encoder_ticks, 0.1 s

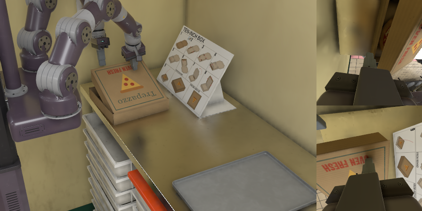R joints -39 43 20 66 19 33 -68, 477 204 1041, 14 34 -93, 99 3 16, 0. L joints 31 23 20 108 18 36 -44, 366 326 1032, 0 -22 -98, 5 -98 22, 0. Torso joints 814. Base. Camera -143 -1357 1788, 37 79 -49, 90 -43 0
1600,2535,2280,2801,2262,2419,1269,0,2401,2312,2281,3281,2257,2455,1546,0,814,0,0,2048

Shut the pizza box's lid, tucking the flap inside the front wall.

1602,2531,2282,2805,2264,2417,1265,0,2400,2312,2281,3282,2258,2454,1547,0,814,0,0,2048
